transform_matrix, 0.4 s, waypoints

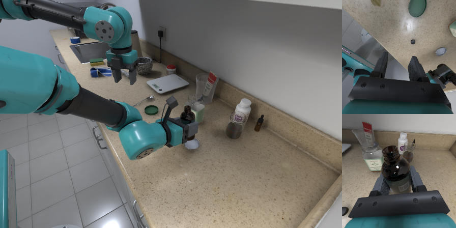R 734 -297 136, 98 4 -21, 9 -98 20, 47. L 644 -34 221, 0 0 -100, 64 -77 0, 50. Camera 421 -617 518, 48 64 -61, 81 -59 2
right matrix: 0.199 0.088 0.976 0.734 0.213 -0.976 0.044 -0.297 0.957 0.200 -0.213 0.136; gripper: 0.047
left matrix: 0.767 0.642 -0.002 0.644 0.642 -0.767 0.001 -0.034 -0.001 -0.001 -1.000 0.221; gripper: 0.050

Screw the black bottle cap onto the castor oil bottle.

right matrix: 0.135 0.128 0.982 0.674 0.033 -0.992 0.125 -0.268 0.990 0.016 -0.138 0.099; gripper: 0.037
left matrix: 0.538 0.843 -0.001 0.655 0.843 -0.538 0.000 -0.065 -0.001 -0.001 -1.000 0.182
